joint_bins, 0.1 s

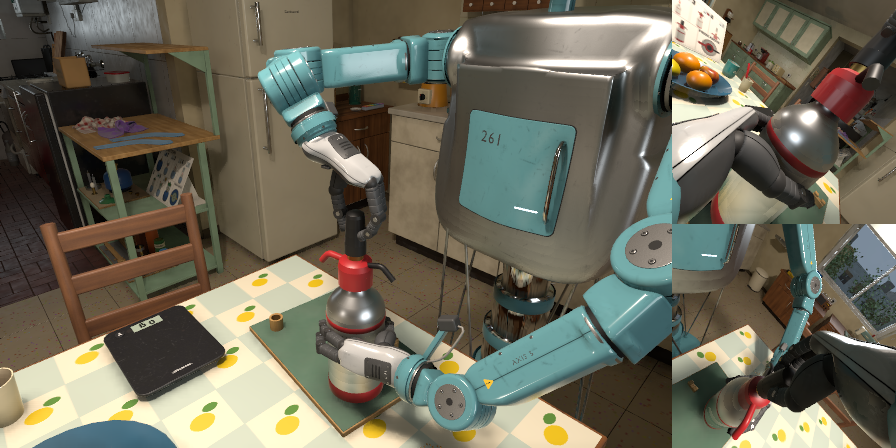R joints 91 29 -85 90 113 -67 -48, 448 -34 317, 0 -1 -100, -24 97 -1, 22, tips 15 27 124, 24 64 125, 6 65 125. L joints 62 18 -112 54 28 46 119, 447 -40 133, -48 -86 -17, -87 49 0, 88, tips 15 6 124, 21 -98 125, 3 -96 127. Torso joints 365. Base. Camera 814 421 594, -53 -73 -42, -80 59 -2

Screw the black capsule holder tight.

136 134 118 145 105 144 178 21 128 128 128 128 128 128 128 128 128 128 128 128 128 128 128 128 195 128 128 128 128 128 128 128 128 128 128 128 128 128
